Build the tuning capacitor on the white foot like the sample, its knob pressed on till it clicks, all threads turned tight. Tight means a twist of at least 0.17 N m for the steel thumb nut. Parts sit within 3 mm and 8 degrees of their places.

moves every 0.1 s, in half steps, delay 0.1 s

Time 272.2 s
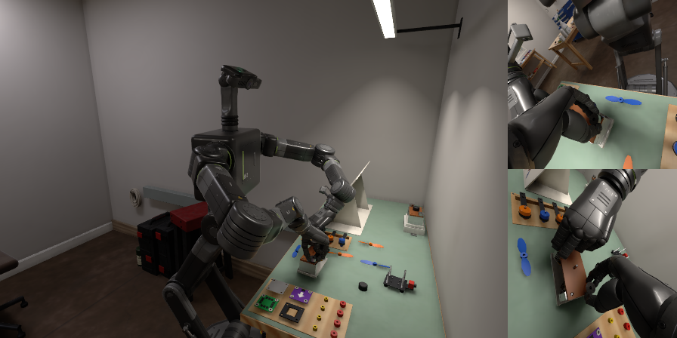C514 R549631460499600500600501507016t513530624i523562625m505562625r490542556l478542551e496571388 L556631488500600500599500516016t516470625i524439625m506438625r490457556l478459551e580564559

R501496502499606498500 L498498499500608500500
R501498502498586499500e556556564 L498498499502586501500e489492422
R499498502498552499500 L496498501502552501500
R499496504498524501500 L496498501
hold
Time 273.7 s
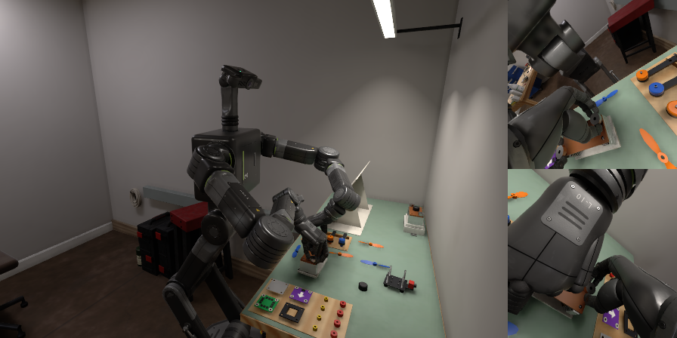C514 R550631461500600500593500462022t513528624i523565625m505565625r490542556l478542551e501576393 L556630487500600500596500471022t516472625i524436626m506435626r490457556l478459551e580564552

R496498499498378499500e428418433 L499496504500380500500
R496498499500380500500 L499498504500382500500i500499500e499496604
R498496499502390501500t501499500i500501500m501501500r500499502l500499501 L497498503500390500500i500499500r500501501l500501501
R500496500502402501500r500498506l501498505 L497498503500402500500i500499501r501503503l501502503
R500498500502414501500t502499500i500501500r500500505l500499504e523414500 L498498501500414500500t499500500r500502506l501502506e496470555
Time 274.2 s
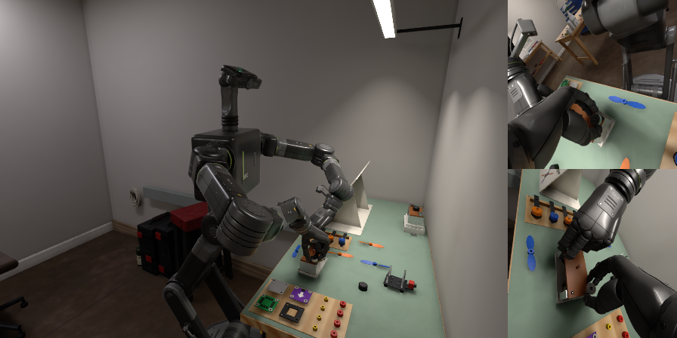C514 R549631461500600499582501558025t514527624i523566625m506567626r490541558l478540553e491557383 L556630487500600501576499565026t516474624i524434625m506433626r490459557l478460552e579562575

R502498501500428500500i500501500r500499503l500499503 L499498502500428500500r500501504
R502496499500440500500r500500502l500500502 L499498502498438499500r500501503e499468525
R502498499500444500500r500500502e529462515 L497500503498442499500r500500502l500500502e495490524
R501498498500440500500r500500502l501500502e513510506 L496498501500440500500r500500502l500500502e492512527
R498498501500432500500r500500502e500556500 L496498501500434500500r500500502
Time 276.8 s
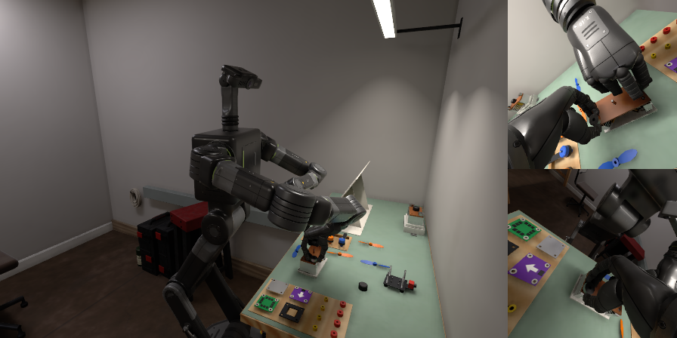C514 R550631460500600500415500553018t515529624i524563625m506562625r490540566l478539559e519560402 L556631487500600500411500545018t515471624i524439625m506437626r490460565l479461559e571587568

R498498499500556500500i499496499r500500497l501501497e463502464 L498498501500556500500i499505499m500506498r500500497
R498498499500586500500m500494497r500500497 L498498501500588500500r500500497l501499497
R498498499500610500500t503510497l500500498e425492436 L498498501500612500500e518420582
R498498499501620498500t503512497i499495498m500493497r500500497l500500498 L498500501499620502500t500488497i499506498m500506498r500500497l500500498
R498498499501614498500t503514496i499494498m500492497l500500498 L498500501498612501500t500486496i499507497m500508497r500499497l500500498
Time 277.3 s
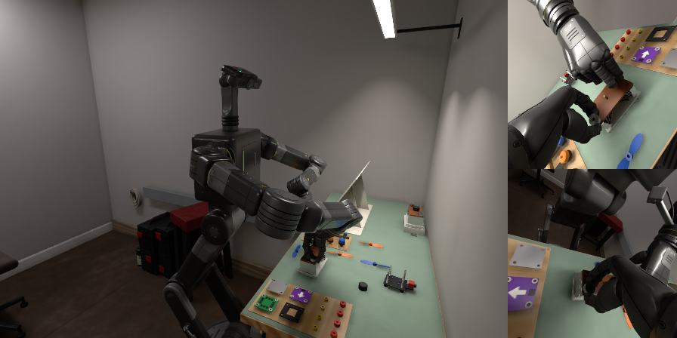C514 R550631460500600499461501592017t514530624i524562625m506562625r490540561l479540555e505559390 L556631487500600501454499589017t516470624i524439626m506438626r490460561l479460555e575573583

R496498501501598498500r500501497l500501498e441474460 L498498501498596501500t500485496l500500498e521412508
R498498501501584498500r500501497l500501498e462462474 L499498502498584501500r500499498l500499498
R498498501501576498500l500501498 L499498502499576502500t500487497i499505499m500507498r500499498l500499498
R498498501502570501500e484460489 L502498501499570502500t500489497i499504499m500506498
R496498501502566501500t503513496r500501499l500501499 L500498500500566500500t500488497i499505499r499499499l500499499
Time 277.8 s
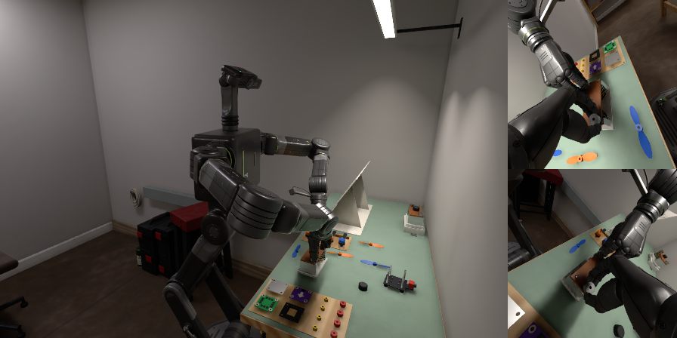C514 R550631460500600499534501594016t514530624i524562625m507561625r490541557l478541552e495552384 L556631487500600501526499597016t515470625i524440625m507438626r490459557l478459552e579555581

R496498501500564500500 L500498500498564499500t500486496i499506498m499507497r499499499e502522480
R495498503500566500500 L498498499500566500500t499485496i499507498m499508497r499498499e496558484
R497498503500574500500t504513497m499492497r500502499 L498498501499576502500e493574473
R497498503500584500500 L498498501499586502500m500507497
R499498502501598498500 L498498501500598500500
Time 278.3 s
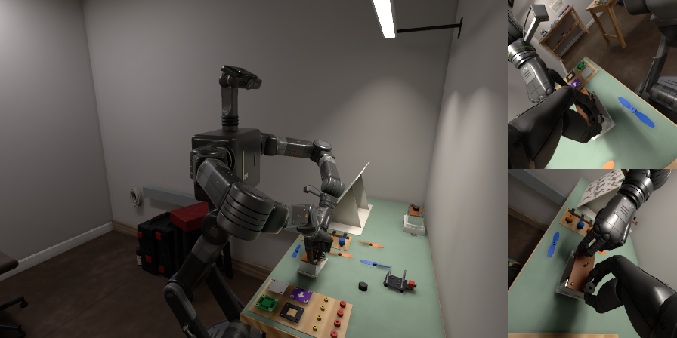C514 R549631460499600499579501562016t514530624i524562625m506561625r490542556l478542551e490558383 L556631487500600500573500568016t516470625i524440625m506438626r490457556l478458551e579564575

R499498502501610498500 L498498501500610500500
R499498502501620498500e551582546 L498498501500620500500e500504392
R499498502498624499500 L498498501500624500500
R501498504498616499500 L498498499500616500500
R501498504498594499500e565562571 L498498499502594501500t498485495e490492414
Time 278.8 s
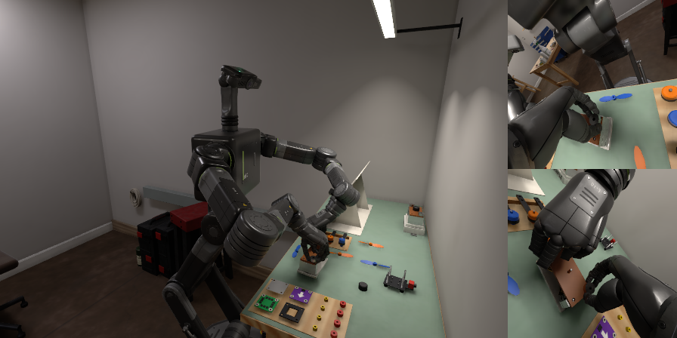C514 R549631460500600500597500476016t515530624i524562625m506560625r490543556l478542551e500577393 L556631487500600499599500485016t516470625i524440625m506438625r490457556l478458551e579566552

R499498504498566499500 L496498501502566501500
R499498504498534499500t504515496i499496499m500494498 L496498501
hold
L496498501501504498500
hold
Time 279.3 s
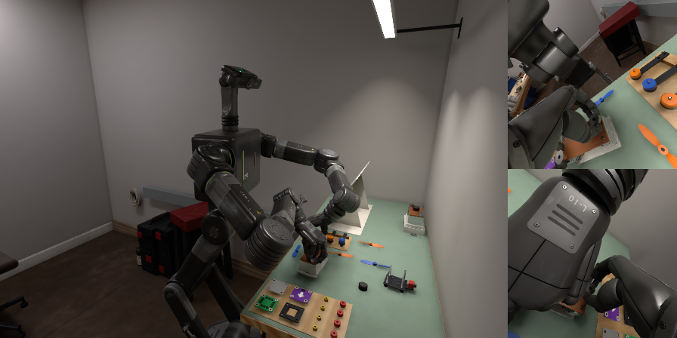C514 R549631460501600500581500441016t514530624i524562625m506561626r490543556l478542551e506582399 L557631487499600500586500450016t516470624i524440626m506438625r490457556l478458551e578564545

Lt496485495
Rt504511497m500494498 L496498501500500500500t497488497i499505498m500506498
Rt501504499i500498499m500498499 L496498501500498500500t499496499i500502499m500502499
R501498502499494502500t500499500i500501500m500501500 L496498501500494500500t501500500i500499500m500499500
R501496502499478502500t500499500 L496496501500478500500t500501500i500499500m500499500
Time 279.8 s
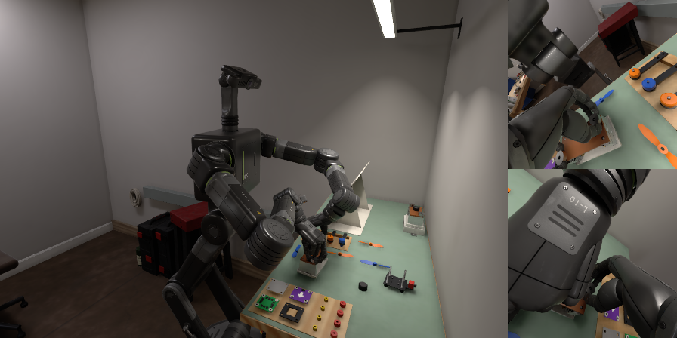C514 R549631460501600500581499441017t514529624i524562625m506562626r490543556l478542551e506582399 L556631487500600500586500450018t516471625i524439625m506438626r490457556l478458551e578564545

R499494502500456500500t501499500i500502500m500502500 L498494501500458500500t500502500i500498500m500498500
R498496501500426500500t501499500i500503500m500502500e455450445 L497496503500426500500t499502500i500498500m500498500e507504560
R498496501498398499500t500498500i500503500m500503500 L497498503500400500500t500503500i500496500m500496500
R498498499498380501500 L497498503500382500500
R498498501500378500500t500498499e437420444 L497498503500380500500e500502608
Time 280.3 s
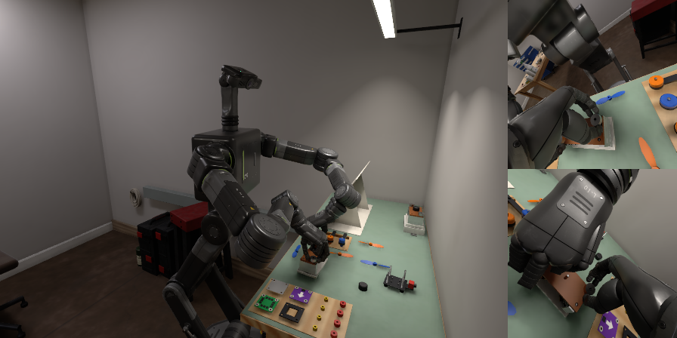C514 R550631460500600499600500501025t514526625i524566625m506565626r490543556l478542551e495571388 L556631487500600500600500510026t516475625i524434626m506433626r490457556l478458551e580566560

R498498499502386501500t500500499m500502500r500499502l500499501 L499498502500386500500
R498496499502398501500t501501500i500501500r500498506l501498505 L499498502500398500500t499499500i499499500r500501502l500500502
R499496502502410501500r500499504l500499503e514418494 L499498502500410500500r500502506l500501503
R502496501502422501500m501500499r500497504l501499505e534414506 L497498503500422500500r500501504l501503504
R502496501500432500500r500498504l501499504 L497498503498432499500r500501503l501502505
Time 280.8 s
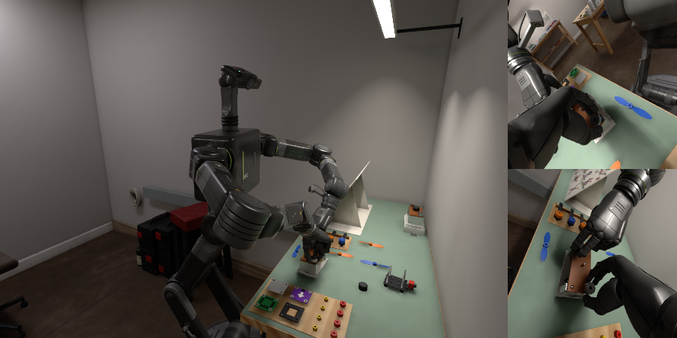C514 R549631460500600500568501574026t515526624i524567625m506567626r490541561l478540555e493552383 L556631487500600501561499579027t516474625i524433626m506432626r490459560l478460554e579564579

R502496499500440500500 L498498501498438499500r501502504l500500503
R500498500501438498500l500500502e518500509 L498498501500438500500l500500503
R500498500500432500500r500500502l500500501e505550504 L498498501500430500500r500501503e489516524
R495498503500422500500e506580508 L496498501500424500500r500500502
R496498501500416500500r500501501 L496498499500416500500l501500501
